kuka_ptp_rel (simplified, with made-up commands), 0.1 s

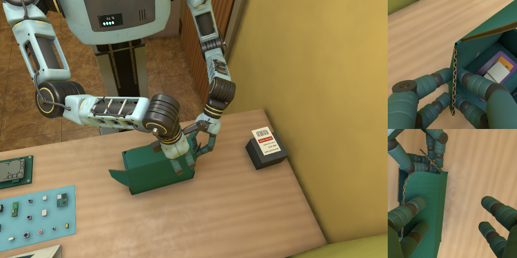R joints 58 2 -45 75 48 -103 49, 536 20 265, 8 21 -97, 100 1 8, 66, tips 19 -39 131, 19 43 131, -19 43 131, -19 -39 131. L joints 8 20 -18 113 38 -75 70, 499 106 165, 44 -47 -76, -73 -69 1, 0, tips 19 6 131, 19 -6 129, -19 -8 131, -19 5 131. Torso joints 757. Base. Camera 790 -125 915, -43 29 -86, 40 91 11

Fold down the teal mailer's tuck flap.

R: PTP_REL {A1 -1.41, A2 0.69, A3 -0.38, A4 1.64, A5 -0.32, A6 0.30, A7 0.53}
R: GRIP(70.7)
